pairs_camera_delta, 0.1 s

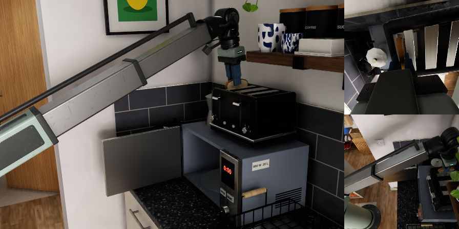R 222 -118 1199, 19 93 33, 48 21 -85, 18. Camera 599, -3 -97 -25

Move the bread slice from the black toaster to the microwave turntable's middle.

position x=+0 y=+0 z=+0 grip=-3
